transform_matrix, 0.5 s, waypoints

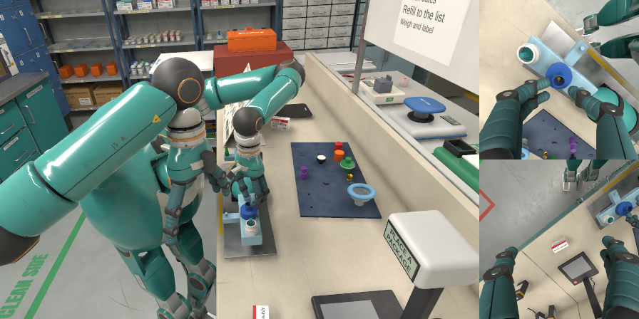R 384 -215 325, 0 0 -100, 0 100 0, 126, tips 0 -75 146, 12 74 147, -12 74 147. L 342 48 145, 1 0 -100, -94 34 -1, 27, tips 0 22 145, 12 -22 147, -12 -22 146. Base. Camera 671 -517 694, -45 71 -54, 86 51 -5
right matrix: -1.000 0.001 -0.003 0.384 0.001 1.000 -0.001 -0.215 0.003 -0.001 -1.000 0.325; gripper: 0.126; thumb: 0.000 -0.075 0.146; index: 0.012 0.074 0.147; middle: -0.012 0.074 0.147
left matrix: -0.338 -0.941 0.009 0.342 -0.941 0.338 0.003 0.048 -0.006 -0.008 -1.000 0.145; gripper: 0.027; thumb: 0.000 0.022 0.145; index: 0.012 -0.022 0.147; middle: -0.012 -0.022 0.146
base: 0.000 0.000 0.000

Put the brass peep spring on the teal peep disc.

right matrix: -1.000 0.001 -0.003 0.384 0.001 1.000 -0.001 -0.214 0.003 -0.001 -1.000 0.325
left matrix: -0.073 -0.997 -0.009 0.392 -0.997 0.073 0.003 0.152 -0.002 0.009 -1.000 0.162; gripper: 0.007; thumb: 0.000 0.009 0.140; index: 0.012 -0.011 0.143; middle: -0.012 -0.011 0.143
